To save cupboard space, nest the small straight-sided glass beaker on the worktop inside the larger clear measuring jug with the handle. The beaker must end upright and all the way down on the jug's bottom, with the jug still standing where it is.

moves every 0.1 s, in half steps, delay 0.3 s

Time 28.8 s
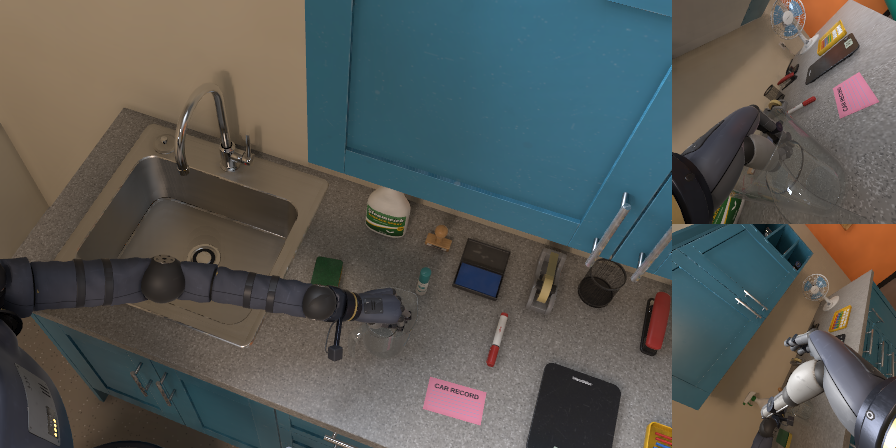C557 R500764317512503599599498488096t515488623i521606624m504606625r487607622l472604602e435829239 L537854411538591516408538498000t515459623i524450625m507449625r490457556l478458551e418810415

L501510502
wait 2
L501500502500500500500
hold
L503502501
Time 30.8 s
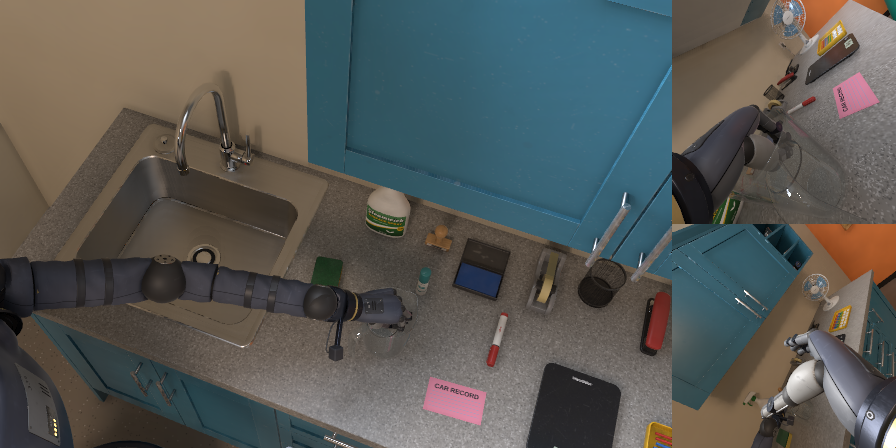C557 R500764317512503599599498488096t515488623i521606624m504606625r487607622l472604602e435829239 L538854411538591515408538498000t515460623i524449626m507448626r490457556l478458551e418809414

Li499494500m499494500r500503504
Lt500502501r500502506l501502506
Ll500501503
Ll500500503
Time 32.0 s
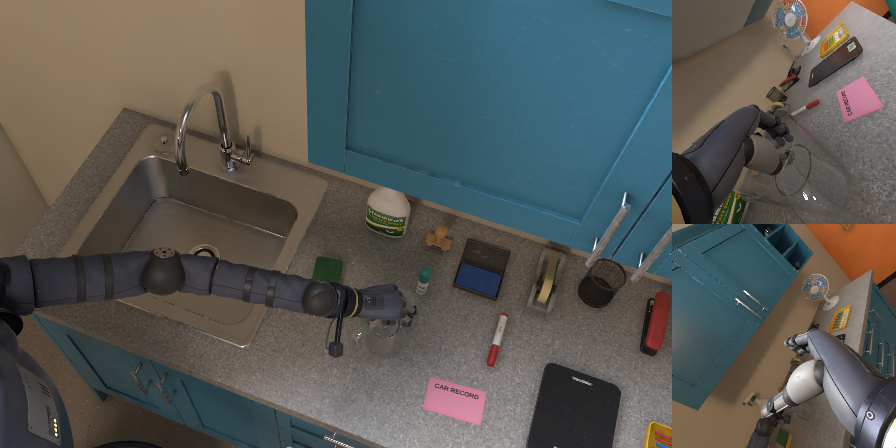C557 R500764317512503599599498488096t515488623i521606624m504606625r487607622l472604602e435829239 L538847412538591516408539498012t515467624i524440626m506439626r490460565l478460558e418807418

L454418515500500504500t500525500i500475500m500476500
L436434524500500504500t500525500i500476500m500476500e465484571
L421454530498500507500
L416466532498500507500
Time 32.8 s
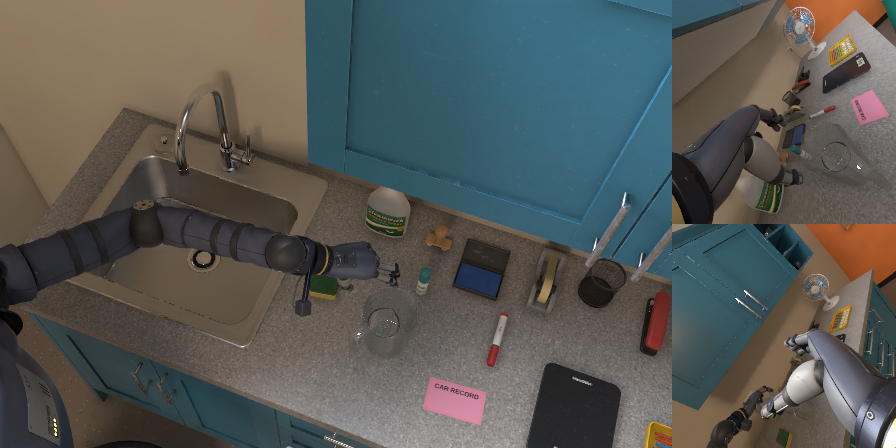C557 R500764317512503599599498488096t515488623i521606624m504606625r487607622l472604602e435829240 L516815419533593516406534498080t515501625i524406626m506406626r490460566l478461560e405799444

L487498505
L496502501
hold
hold
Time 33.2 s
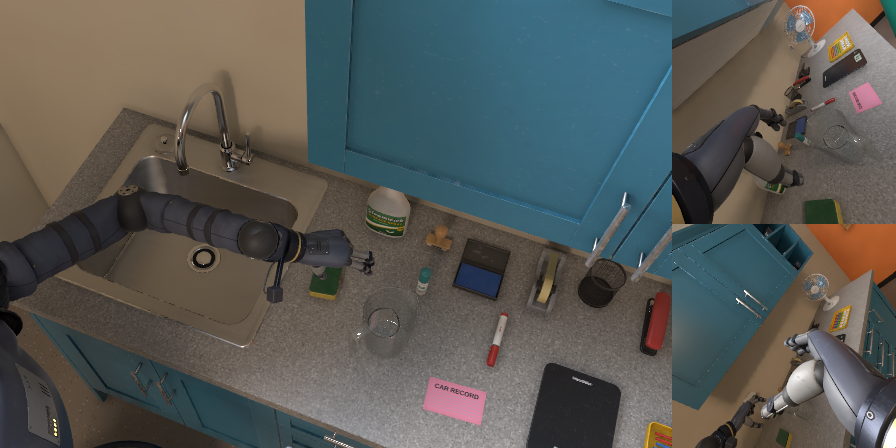C557 R500764317512503599599498488096t515488623i521606624m504606625r487607622l472604602e435829239 L507812422532593516405533498081t515501625i524406626m506406626r490460566l478461560e400799449

hold
hold
hold
hold
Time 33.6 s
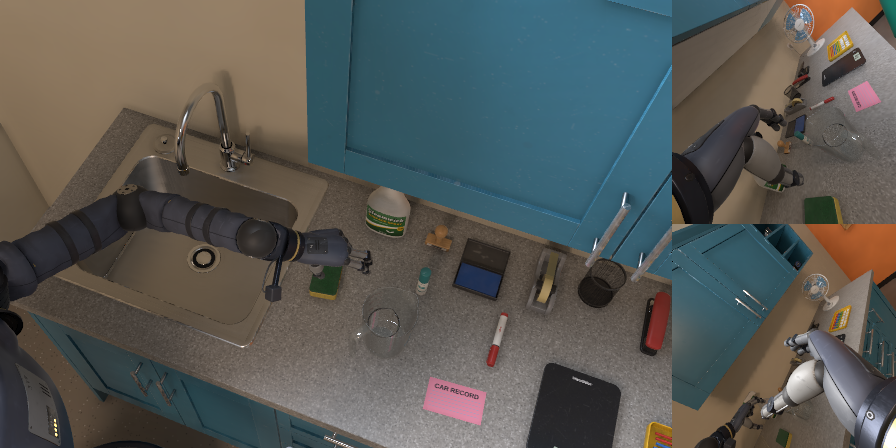C557 R500764317512503599599498488096t515488623i521606624m504606625r487607622l472604602e435829239 L507813422531594516405532498081t515501625i524406626m506406626r490460566l478461560e400799449

hold
hold
hold
hold
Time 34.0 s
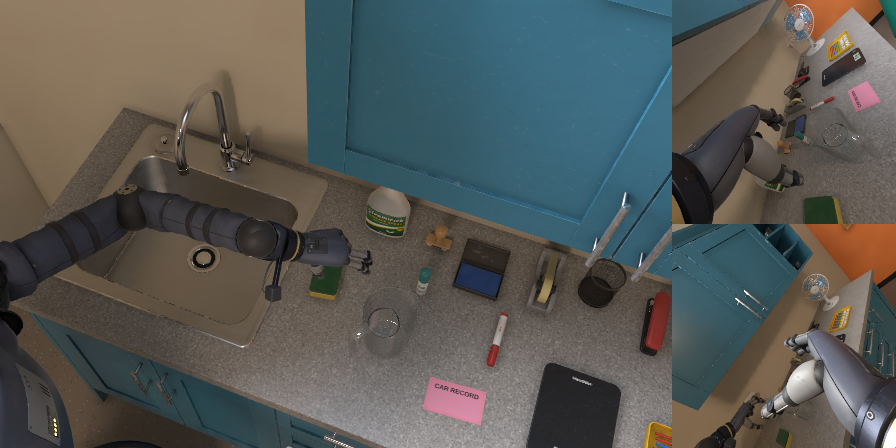C557 R500764317512503599599498488096t515488623i521606624m504606625r487607622l472604602e435829239 L507813422531594516405532498081t515501625i524406626m506406626r490460566l478461560e400799449

hold
hold
hold
hold
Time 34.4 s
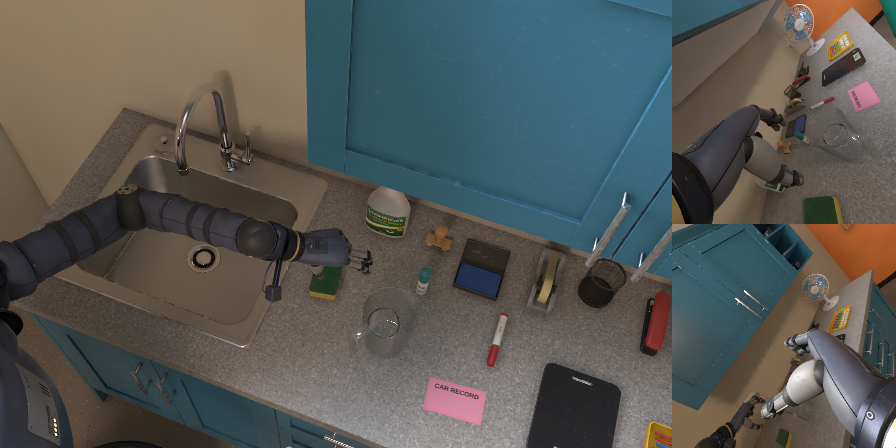C557 R500764317512503599599498488096t515488623i521606624m504606625r487607622l472604602e435829239 L507813422531594516405532498081t515501625i524406626m506406626r490460566l478461560e400799449

done
